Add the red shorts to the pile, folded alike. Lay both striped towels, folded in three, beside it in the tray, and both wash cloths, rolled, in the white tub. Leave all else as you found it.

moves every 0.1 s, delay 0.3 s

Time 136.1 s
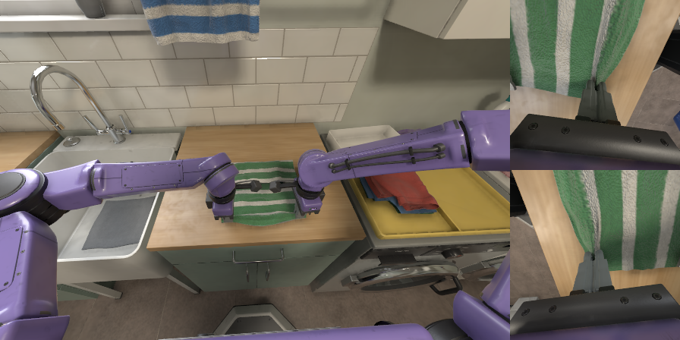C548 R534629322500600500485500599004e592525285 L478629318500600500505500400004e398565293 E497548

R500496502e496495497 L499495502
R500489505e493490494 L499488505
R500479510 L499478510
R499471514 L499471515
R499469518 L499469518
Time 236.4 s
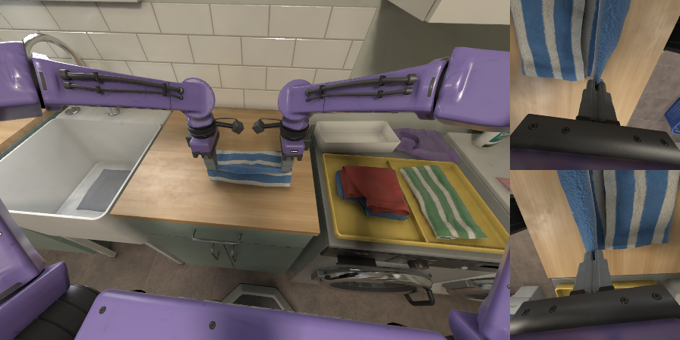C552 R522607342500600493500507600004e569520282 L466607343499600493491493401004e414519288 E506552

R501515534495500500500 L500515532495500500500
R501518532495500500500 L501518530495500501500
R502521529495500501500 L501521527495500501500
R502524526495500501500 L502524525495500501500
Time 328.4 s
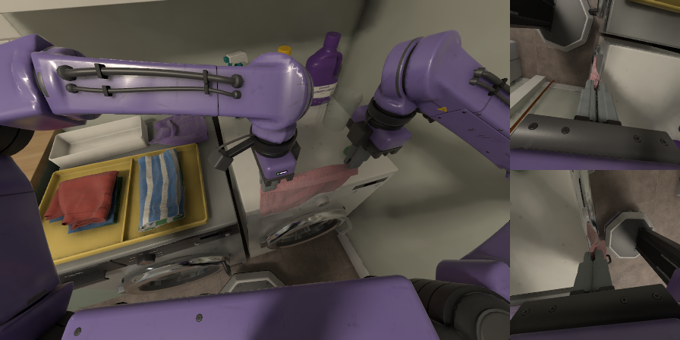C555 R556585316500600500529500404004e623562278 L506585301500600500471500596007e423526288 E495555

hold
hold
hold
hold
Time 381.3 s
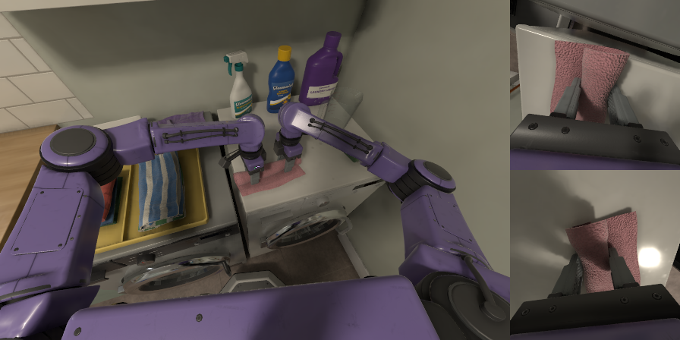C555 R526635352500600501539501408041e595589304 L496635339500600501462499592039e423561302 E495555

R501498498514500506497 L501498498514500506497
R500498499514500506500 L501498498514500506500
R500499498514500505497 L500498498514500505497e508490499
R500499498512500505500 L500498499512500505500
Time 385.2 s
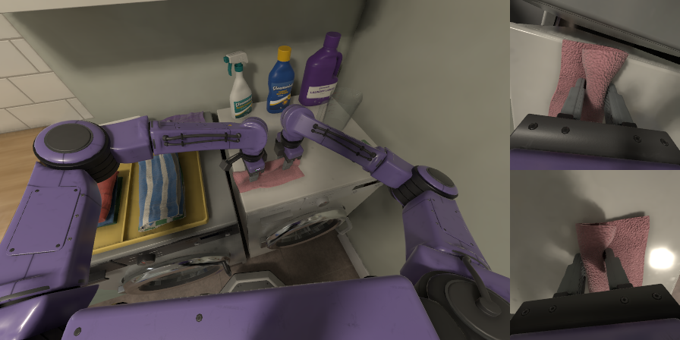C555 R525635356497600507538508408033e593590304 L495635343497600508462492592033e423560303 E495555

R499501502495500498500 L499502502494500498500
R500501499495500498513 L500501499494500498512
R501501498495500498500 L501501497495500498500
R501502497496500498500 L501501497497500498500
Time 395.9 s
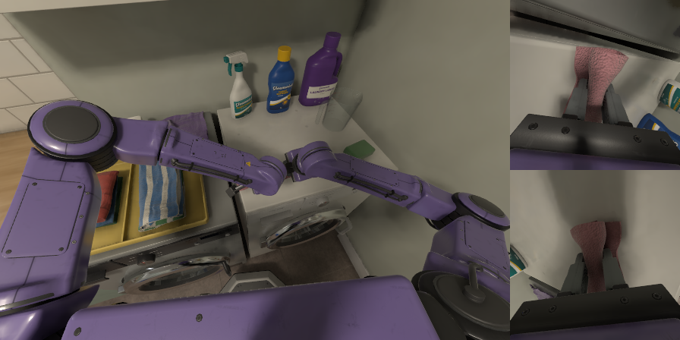C555 R527634348481584551529554421026e614594285 L496633338481582554471443577026e433548301 E495555

hold
hold
R500501500498500500503 L500501499497500499500
R500501499496500499505 L500501499495500498504
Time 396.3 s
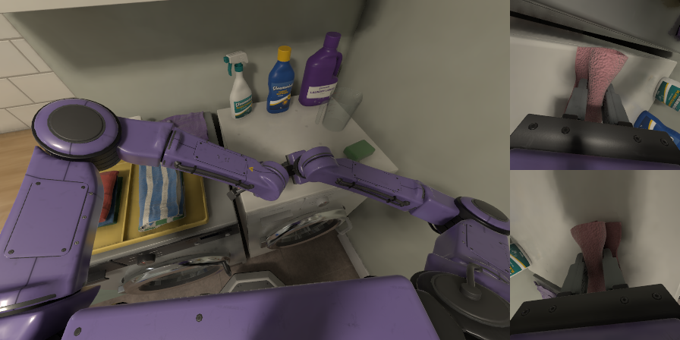C555 R527633347481583553529556422026e615595284 L496633338480580556472441576026e434548301 E495555

R501501499493500498500 L500501498492500497500
R501501498491500497500 L501501498490500496504
R501501498490500496500 L501501498488500496500
R501501497489500496504 L501501497488500496503e487509501
R501500497489500496500 L501501497488500496500
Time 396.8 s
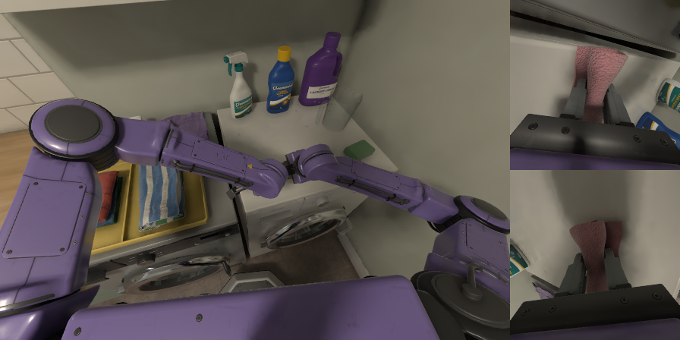C555 R528633347482585549529552420031e614594286 L496633338482584552471445579032e432548301 E495555

R501500496489500496504 L501501497488500495503
R501500496489500496500 L501500497488500495500
R501500496489500496504 L501500496488500495504
R501500496489500496500 L502500496488500496500
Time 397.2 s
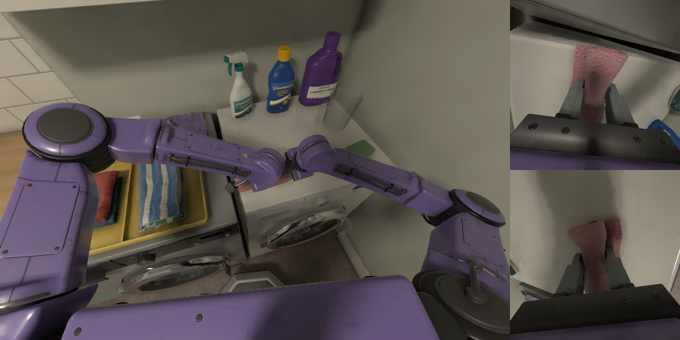C555 R528633346486591538531541414039e611593290 L496633336486591540469458585038e428551301 E495555

R502499495488500496503e490498510 L502500494488500496504
R502499494488500495500 L502500494488500496500
R502499493488500496500 L502499493488500496500e493510501
R502500494490500496500 L502500494489500496500
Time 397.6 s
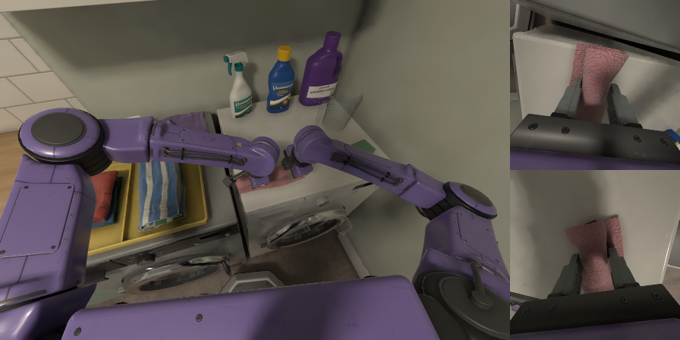C555 R529633344491596525533526409046e608591293 L497633335491596525467473591046e425553301 E495555

R502500495492500497500 L502500495491500497500
R501500497495500498500
R501500498497500499503 L501500498498500499503
hold
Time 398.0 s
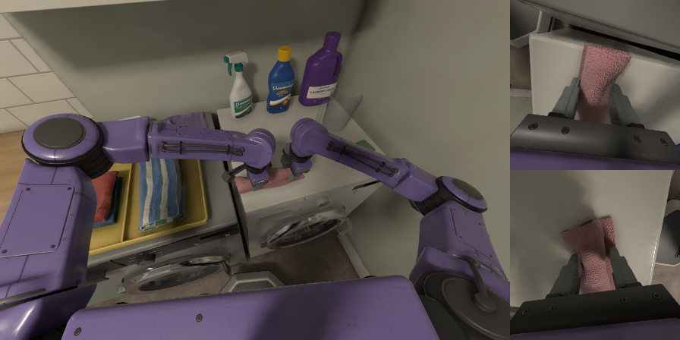C555 R529633342495599513534514407046e605590296 L498633333496599513466486593046e423556302 E495555

R500500499500500500500
hold
R500500500
hold
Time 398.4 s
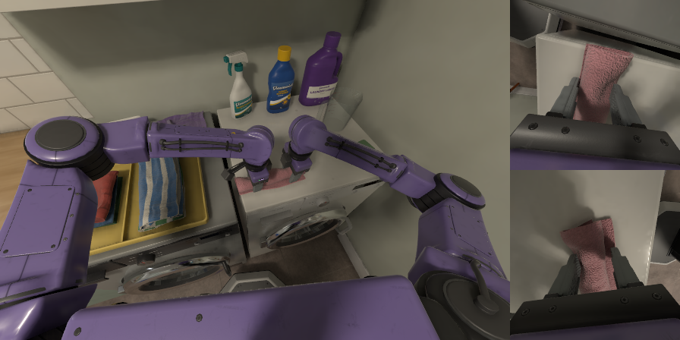C555 R529633342496599510534511407049e605590297 L498633332496599511466489593049e423556302 E495555

hold
R500499499498500499500 L500500500498500499500
R500499499496500498504 L500500499495500498503
R500499498493500497500 L500499498492500497500
R501500497491500497500 L501499497490500497503
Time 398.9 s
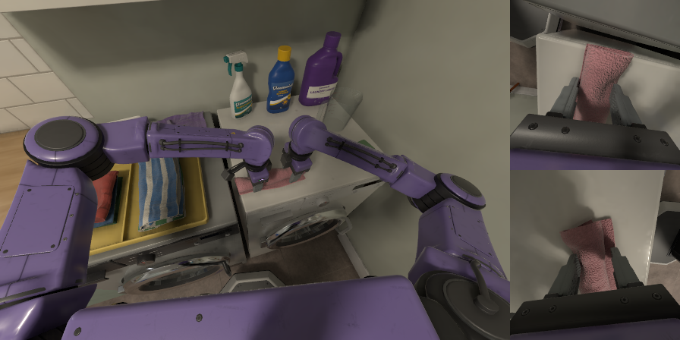C555 R529633342496599510534510407049e605590297 L498633332497599510466490593051e423556302 E495555

R501499496490500497500 L501499497489500496500
R501499496491500497500 L502499496490500496500
R501498496493500497500 L501499496492500497500
R502499496495500498503 L501499496495500498500
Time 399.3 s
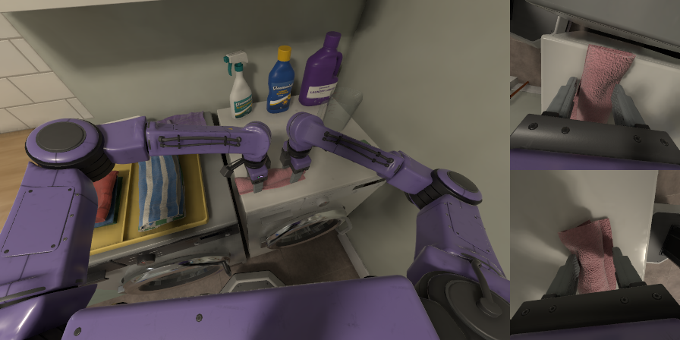C555 R530633341499600501534501406053e603588299 L498633332500600501466499594055e422558302 E495555

R502499495497500499500 L501499496497500499500
R502499494 L502499494
R503499493498500499500 L503499493498500500500
R503499492 L503499492498500500500
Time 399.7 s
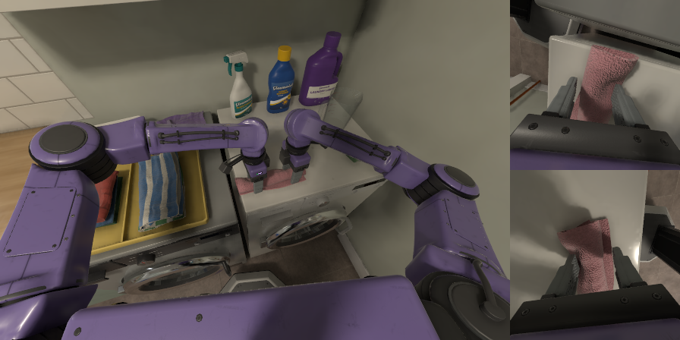C555 R530633340502600494534494406056e601586301 L499633330503600493466508594055e422559302 E495555

R503499491498500499500 L503499492498500499500e498503500
R503499491498500499500e502501498 L503499491498500499500
R503499492 L503500492
R502500493 L502500492
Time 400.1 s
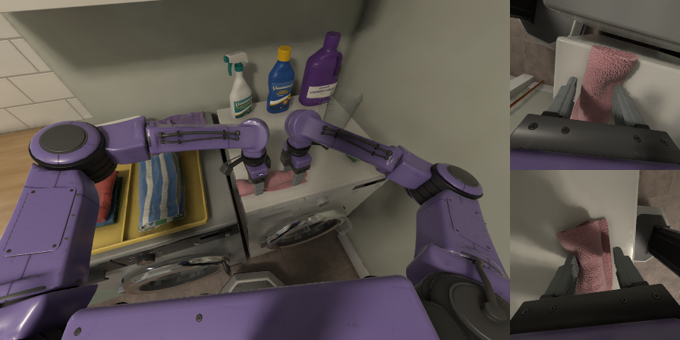C555 R531632337503600493534492406056e602586300 L500632328503600491466510594055e422559302 E495555

R502500496499500500500 L502500495499500500500
hold
hold
R500500500
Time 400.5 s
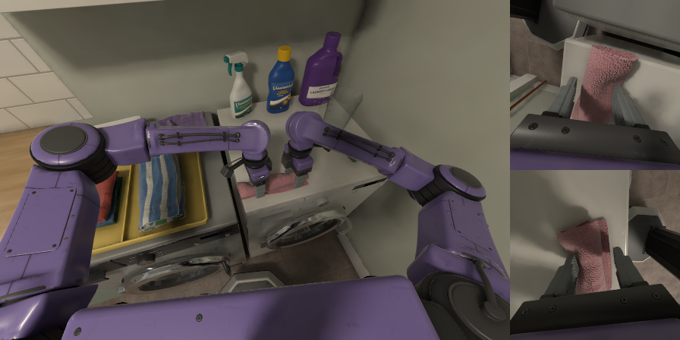C555 R532632335503600491534491406056e603586299 L500632326504599490466511593055e421560302 E495555

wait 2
R499498500502501501503 L499498500502501501504
R499497500504502501511 L498497501504502501512
R498496501506503502500 L497497502506503502500
R498498502506503502510 L497498503507503502512
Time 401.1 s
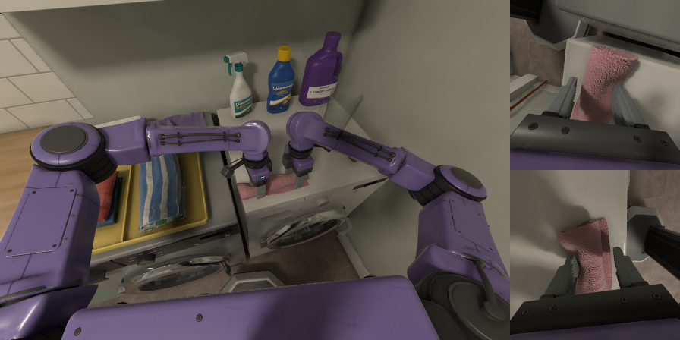C555 R532632335503600491534490406056e603586299 L501632325504599489466511593055e422559302 E495555

R497502505 L497501505
R497506507501501501497 L498505506503501501500
R497510507499500500500 L498509505
R499512505499500499495 L499512502499500500500
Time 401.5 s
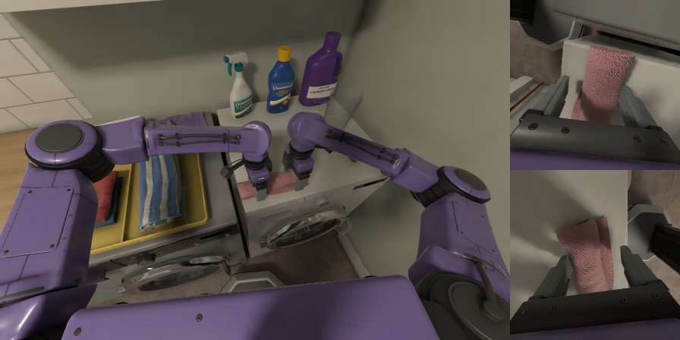C555 R531632336501600497531497405077e605586298 L500632326501600497469504595079e421558302 E495555

R500511502499500499500 L500511500
R500508501498500499493 L500509500499500499490
R499505502 L500505501499500499500e499508501
R498502503499500500494 L499502503499500499492
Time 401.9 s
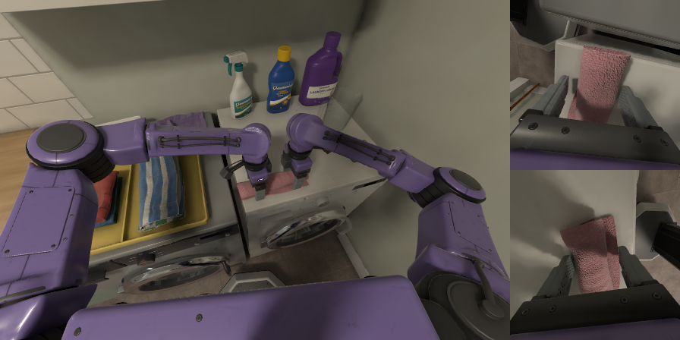C555 R531635337501600497531496405071e603588299 L499634327501600497469504595079e422559302 E495555

R498500505499500500500 L498500506
R498500506499500500492 L497500507499500500490
R498500506e495503503 L497500508499500500490
R498500506499500500496e494504503 L497500508498500500496
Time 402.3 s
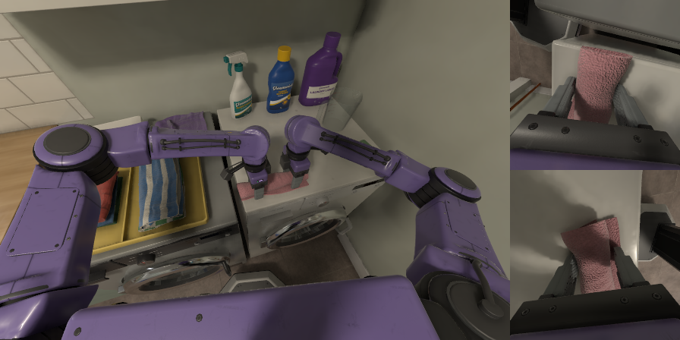C555 R531636338502600495531494405058e602588300 L499636328502600495469505595061e421561302 E495555

R498500507 L498500508
R498500507498500499495 L498500508498500499494
R497500508 L498500508
R497500508498500499494 L497500509498500499495
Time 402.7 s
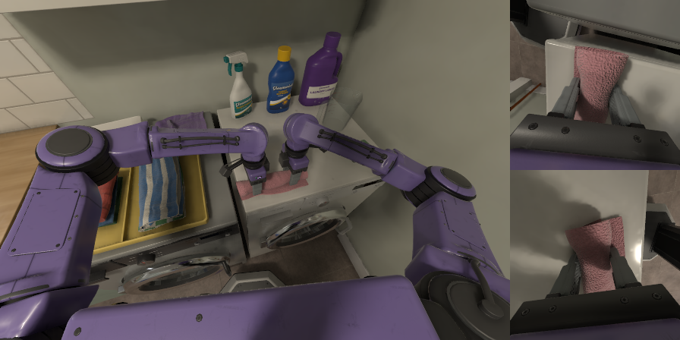C555 R530636340502600493531493405046e600589301 L498636331502600494469507595047e422562302 E495555

R497500508 L496500509
R497500509498500500496 L497500509498500500494
R497500510 L497500510498500500500
R496500511499500499500 L497500511
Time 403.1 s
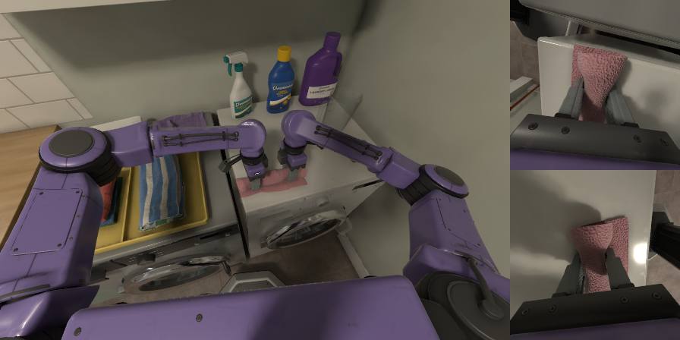C555 R529636343503600491531491405035e598588303 L497636334503600492469509595036e422563303 E495555

R496500513499500499500 L495500513499500499500
R495500515 L494500515e501506501
R494500518 L493500518e502506501
R493500520 L493500520e503506501
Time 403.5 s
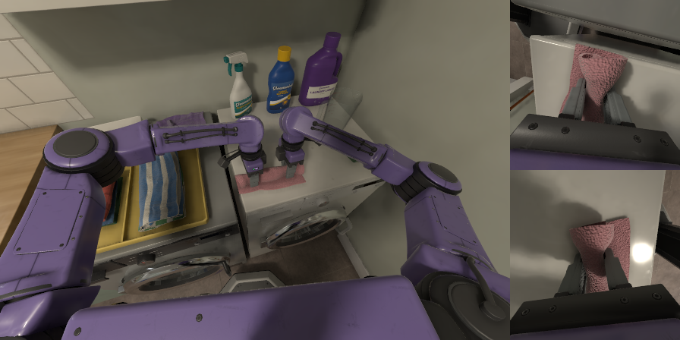C555 R528636346503599490531489405031e594588305 L496636337503599490469511595031e423564303 E495555

R493499520 L494500521e505504501
R494499519501500500505 L494500519500500500505e505503501
R496500514 L496500514e505502501
R497500510501500501517 L497500509501500501518e504502501
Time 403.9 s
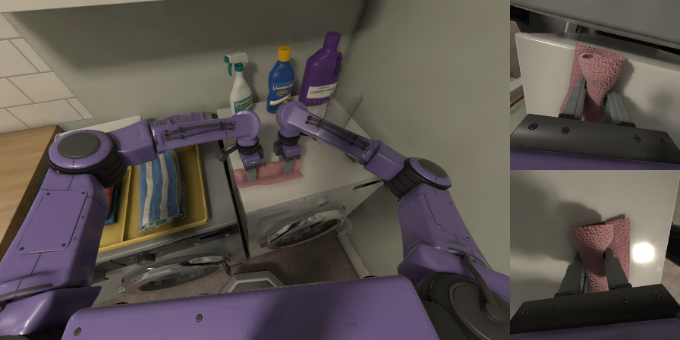C555 R526636352504599489531488406031e589588307 L494636343504599489469512594031e424565303 E495555

R499500504502500501500 L499500504502500501500
R499499501503500501510 L500499501503500501509
R500500498503500501500 L501499498503500501500
R501500497503500501500 L501499497503500501500
